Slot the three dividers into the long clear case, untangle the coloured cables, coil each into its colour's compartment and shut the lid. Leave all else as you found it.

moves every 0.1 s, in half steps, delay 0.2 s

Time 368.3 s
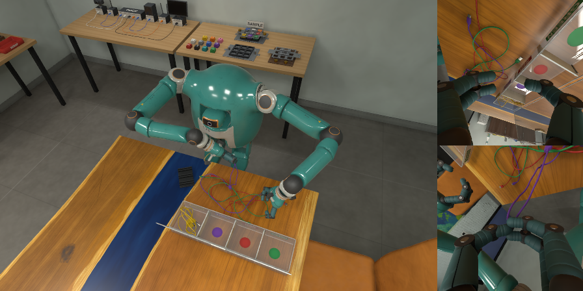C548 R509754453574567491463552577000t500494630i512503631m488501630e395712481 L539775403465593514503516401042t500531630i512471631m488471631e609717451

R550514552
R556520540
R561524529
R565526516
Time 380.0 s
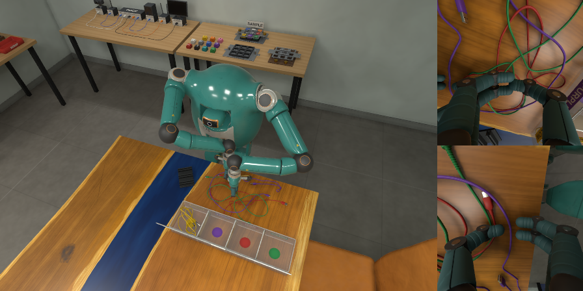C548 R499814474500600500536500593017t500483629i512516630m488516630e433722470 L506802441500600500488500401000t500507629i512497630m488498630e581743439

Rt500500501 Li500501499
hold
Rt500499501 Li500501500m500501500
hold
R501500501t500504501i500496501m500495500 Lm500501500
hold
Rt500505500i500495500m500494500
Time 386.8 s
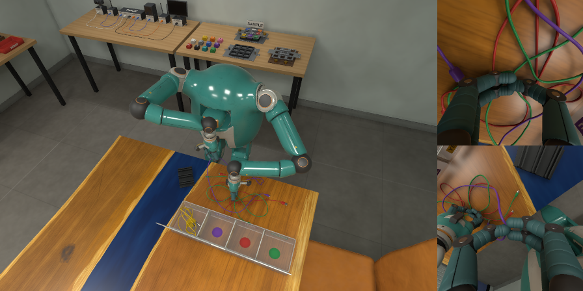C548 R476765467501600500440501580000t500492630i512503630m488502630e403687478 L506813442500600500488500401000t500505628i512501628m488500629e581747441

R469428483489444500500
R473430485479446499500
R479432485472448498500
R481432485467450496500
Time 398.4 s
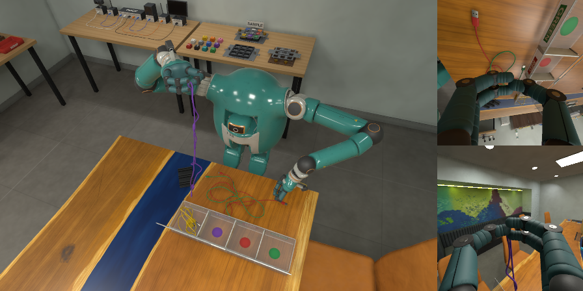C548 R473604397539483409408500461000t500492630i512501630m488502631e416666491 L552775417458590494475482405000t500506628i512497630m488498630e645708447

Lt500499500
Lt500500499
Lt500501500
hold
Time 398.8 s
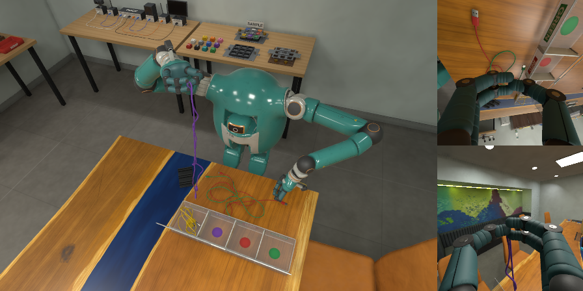C548 R473604397539483409408500461000t500492630i512501630m488502631e416666491 L552775417458590494475482405000t500506629i512497630m488498630e645708447

Lt500499500
Lt500499500
hold
hold
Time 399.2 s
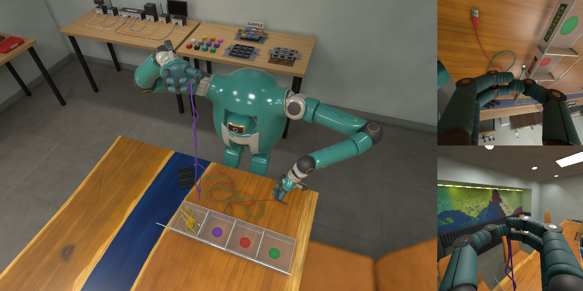C548 R473604397539483409408500461000t500492630i512501630m488502631e416666491 L552775417458590494475482405000t500506628i512497630m488498630e645708447

hold
hold
hold
hold
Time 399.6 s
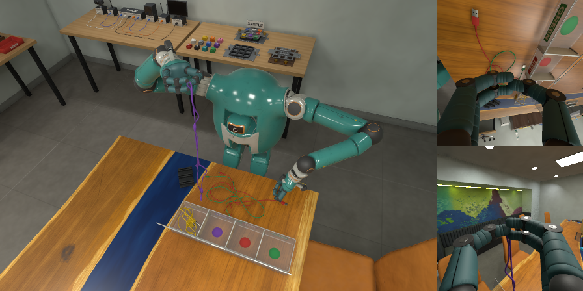C548 R473604397539483409408500461000t500492630i512501630m488502631e416666491 L552775417458590494475482405000t500506628i512497630m488498630e645708447

L496496493t500504503i500496503m500496503
L490494485t500520512i500481511m500480511
L487492479t500537516i500459516m500459516
L486490478t500544512i500453512m500452512
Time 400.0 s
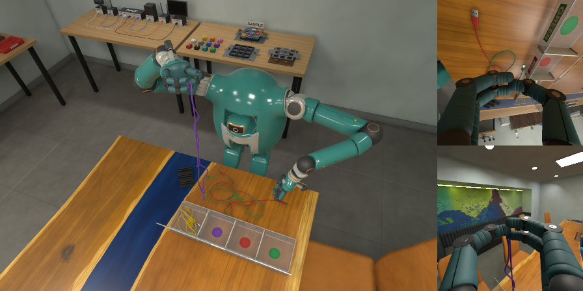C548 R473604397539483409408500461000t500492630i512501630m488502631e416666491 L552775416458591494475482405000t500508630i512495632m488496632e644710446

L490492485t500533505i500464505m500464505
Lt500518501
Lt500508500i500492500m500492500
Lm500497500
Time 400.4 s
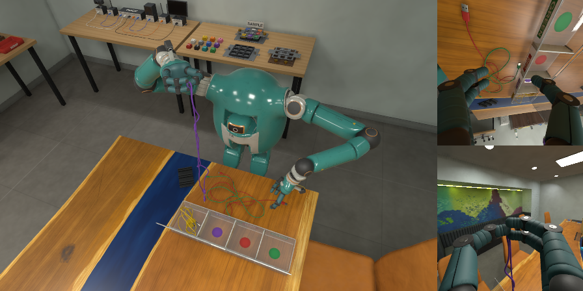C548 R473604397539483409408500461000t500492630i512501630m488502631e416666491 L549773412458591494475482405088t500553645i512448647m488448647e643712443

hold
hold
hold
L499500499500498500500
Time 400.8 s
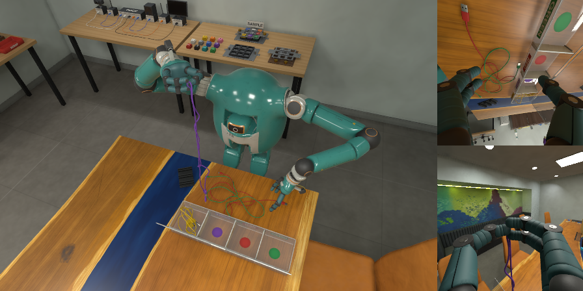C548 R473604397539483409408500461000t500492630i512501630m488502631e416666491 L549773412458591494475482405097t500558645i512443647m488443647e643712444

L497500494500494503500
L494498492501490504500
L493496490501486504500
L490496487503484506500
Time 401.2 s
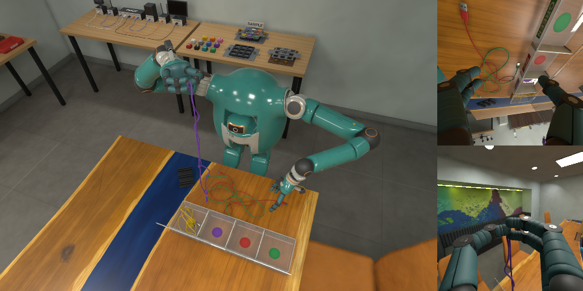C548 R473604397539483409408500461000t500492630i512501630m488502631e416666491 L549773411457590493479482404097t500558645i512443647m488443647e643712443

L488496483503480508500
L488494480503478508500e496498496
L487492479504474510500e494496494
L484492476504472513500e496502496
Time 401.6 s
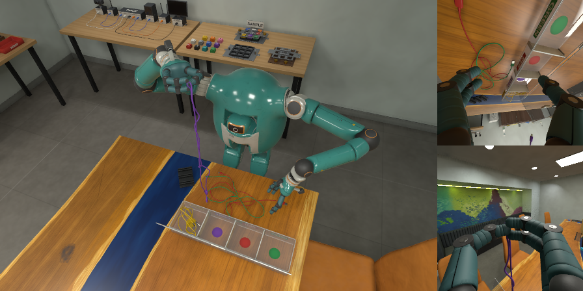C548 R473604397539483409408500461000t500492630i512501630m488502631e416666491 L546772408454588489493484402097t500558645i512443647m488443647e642713443

L481492476506470514500e499500496
L481488473506468517500
L480486472507466518500
L480486472510464521500e496504496
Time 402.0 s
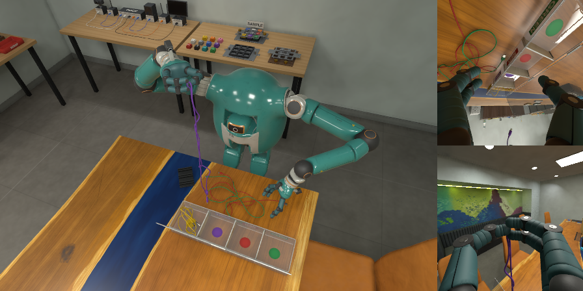C548 R473604397539483409408500461000t500492630i512501630m488502631e416666491 L542770402449584481516488402097t500558645i512443647m488443647e641713442

L478484471510464524500e494500494
L477480469512464525500e494502494
L474480469515464528500e493506493
L474476469516462529500e493504493
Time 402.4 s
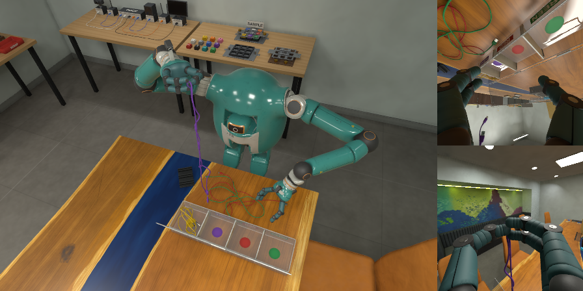C548 R473604397539483409408500461000t500492630i512501630m488502631e416666491 L538767396442577473543500410097t500558645i512443647m488443647e640714440

L473478474519462532500e493506493
L471472472519464535500e493504493
L471470472520466536500e496504493
L471470475523468539500e491506492
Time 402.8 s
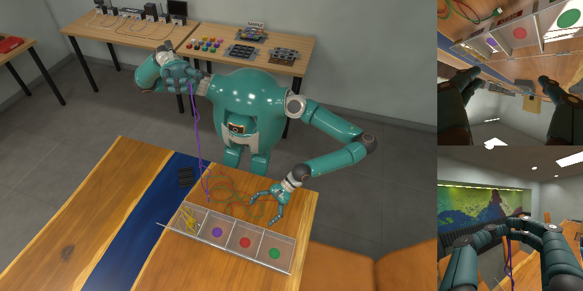C548 R473604397539483409408500461000t500492630i512501630m488502631e416666491 L531761389434566464564524427097t500558645i512443647m488443647e638715439

L471470478526470539500e491506492
L473466479527472541500e493502493
L473468482529474542500e491504492
L471466483530478543500e491504492
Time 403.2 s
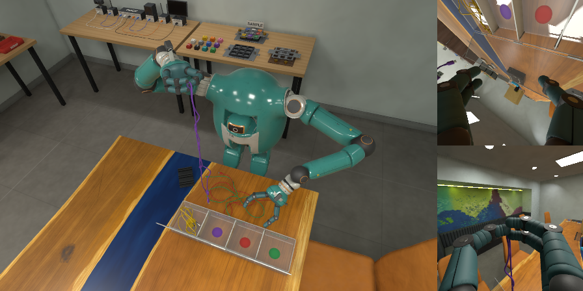C548 R473604397539482410408500461000t500492630i512501630m488502631e416666491 L525754383426553459567555450097t500558645i512443647m488443647e636716437

L472466486533480543500e491506492
L473464490533482543500e490504493
L473468496535486542500e490504493
L472466498536490540500e490504490
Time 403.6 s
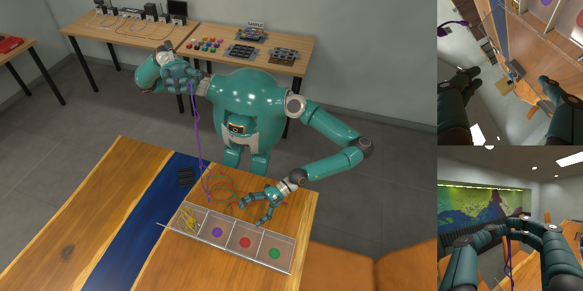C548 R473604397539483409408500461000t500492630i512501630m488502631e416666491 L518746380419538456551583477097t500558645i512443647m488443647e634717435

L473470499539494540500e490506490
L473468502539496540500e490504490
L476466505539500538500e490502493
L478474509540502533500e490504493
